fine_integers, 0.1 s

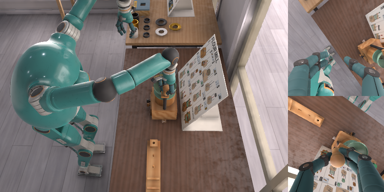R 598 -102 281, -3 5 -100, -52 85 6, 13, tips 0 -15 144, 12 15 146, -12 16 146. L 388 243 350, -1 -1 -100, 80 -60 0, 39, tips 0 29 145, 12 -28 146, -12 -28 146. Base. Camera 549 -874 1221, -5 62 -79, 100 3 -3
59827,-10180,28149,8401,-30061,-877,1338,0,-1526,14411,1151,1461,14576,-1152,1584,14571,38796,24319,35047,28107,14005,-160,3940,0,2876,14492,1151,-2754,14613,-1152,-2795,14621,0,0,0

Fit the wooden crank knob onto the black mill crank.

59728,-10142,28155,8411,-30055,-875,0,0,693,13364,1152,-409,13781,-1151,-401,13685,38776,24308,35029,28108,14006,-158,3927,0,2884,14489,1152,-2763,14608,-1151,-2745,14613,-3,2,2
